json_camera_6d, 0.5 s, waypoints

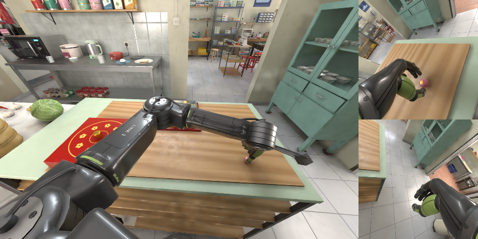R 518 223 114, 0 78 62, 67 -46 58, 15, tips 15 32 125, 21 62 125, 4 62 125, -12 62 122, -27 64 109. L 288 149 495, 0 78 63, -64 48 -60, 37, tips 15 -20 124, 24 -73 125, 6 -73 125, -10 -40 66, -21 -39 59. Base. Head 27 39. Camera 475, 0 -78 -62
{"right": {"position": [0.518, 0.223, 0.114], "rotation": [-0.745, -0.415, 0.522, 0.667, -0.461, 0.585], "gripper": 0.015, "thumb": [0.015, 0.032, 0.125], "index": [0.021, 0.062, 0.125], "middle": [0.004, 0.062, 0.125], "ring": [-0.012, 0.062, 0.122], "little": [-0.027, 0.064, 0.109]}, "left": {"position": [0.288, 0.149, 0.495], "rotation": [0.767, 0.404, -0.498, -0.642, 0.481, -0.597], "gripper": 0.037, "thumb": [0.015, -0.020, 0.124], "index": [0.024, -0.073, 0.125], "middle": [0.006, -0.073, 0.125], "ring": [-0.010, -0.040, 0.066], "little": [-0.021, -0.039, 0.059]}, "base": [0.000, 0.000, 0.000], "head": [0.474, 0.672]}

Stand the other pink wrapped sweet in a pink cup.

{"right": {"position": [0.518, 0.223, 0.114], "rotation": [-0.745, -0.415, 0.522, 0.667, -0.461, 0.585], "gripper": 0.015, "thumb": [0.015, 0.032, 0.125], "index": [0.021, 0.062, 0.125], "middle": [0.004, 0.061, 0.126], "ring": [-0.013, 0.062, 0.122], "little": [-0.027, 0.064, 0.110]}, "left": {"position": [0.287, 0.166, 0.506], "rotation": [0.767, 0.403, -0.499, -0.642, 0.481, -0.597], "gripper": 0.023, "thumb": [0.015, -0.027, 0.124], "index": [0.024, -0.066, 0.125], "middle": [0.006, -0.066, 0.125], "ring": [-0.010, -0.040, 0.065], "little": [-0.021, -0.039, 0.059]}, "base": [0.000, 0.000, 0.000], "head": [0.475, 0.672]}
